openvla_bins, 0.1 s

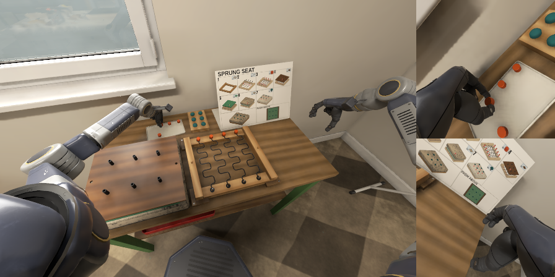R 468 -73 633, 0 64 76, -25 -74 62, 72, tips 15 3 125, 23 90 126, 6 91 126, -10 40 66, -21 39 60. L -251 -81 808, 0 64 77, 4 77 -64, 5, tips 15 -32 124, 16 -59 125, 7 -44 69, -9 -40 60, -21 -40 55. Base. Head 11 50. Camera 611, 0 -64 -77

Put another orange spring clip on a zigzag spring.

128 128 128 128 128 128 193 128 128 128 128 128 128 128 128 128 128 128 128 128 128 128 140 129 116 128 131 131 0 128 128 128 128 128 128 128 128 128 128 128 128 128 128 128 128 128 128 128 128
